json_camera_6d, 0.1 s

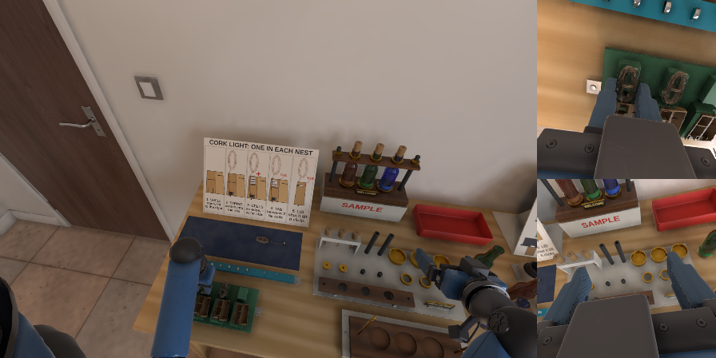R 399 184 600, 15 -20 97, 98 13 -12, 94. L -201 333 812, 0 68 73, 98 13 -12, 26. Base. Camera 866, 0 -68 -73
{"right": {"position": [0.399, 0.184, 0.600], "rotation": [0.105, -0.972, -0.211, 0.983, 0.133, -0.123], "gripper": 0.094}, "left": {"position": [-0.201, 0.333, 0.812], "rotation": [0.176, -0.718, 0.673, 0.984, 0.126, -0.123], "gripper": 0.026}, "base": [0.000, 0.000, 0.000]}

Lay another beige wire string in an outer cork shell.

{"right": {"position": [0.399, 0.184, 0.599], "rotation": [0.105, -0.972, -0.212, 0.983, 0.133, -0.123], "gripper": 0.094}, "left": {"position": [-0.201, 0.338, 0.817], "rotation": [0.177, -0.718, 0.673, 0.984, 0.127, -0.124], "gripper": 0.021}, "base": [0.000, 0.000, 0.000]}
